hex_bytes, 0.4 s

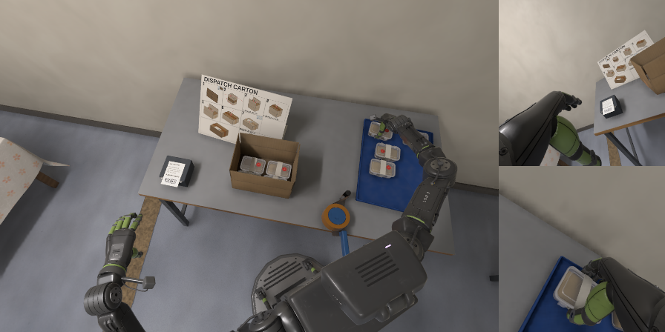R 641 1134 744, 0 100 0, 37 0 93, 69, tips 16 6 124, 21 90 125, 4 90 125, -13 91 122, -27 86 109. L -349 854 171, -3 91 41, 7 41 -91, 96, tips 15 13 123, 21 -105 124, 4 -106 125, -13 -107 122, -28 -104 102. Base. Camera 1977, 0 90 43, 100 0 0

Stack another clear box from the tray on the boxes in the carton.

8427B75488008008006F4800800800800800800800800800800800800800800800800800800800800800000800800800800800800800800800800800800800800800800800800
